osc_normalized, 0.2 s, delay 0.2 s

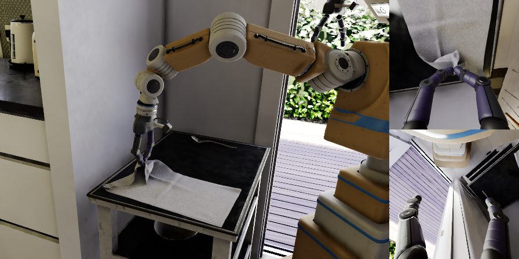R 280 44 1110, 0 0 -100, 0 100 0, 126, tips 0 -74 146, 0 74 147. L 275 730 762, 4 7 -100, -62 79 3, 0, tips 0 8 147, 0 -8 147. Camera -581 973 1182, 85 -41 -34, -42 -91 5

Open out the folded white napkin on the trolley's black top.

[0.001, 0.002, 0.000, 0.000, 0.000, 0.000, -1.00, 0.000, 0.000, 0.000, 0.000, 0.000, 0.000, 0.113, 0.088, -0.006, 0.074, -0.015, -0.190, 1.00, 0.000, 0.000, 0.000, 0.000, 0.000, 0.000]
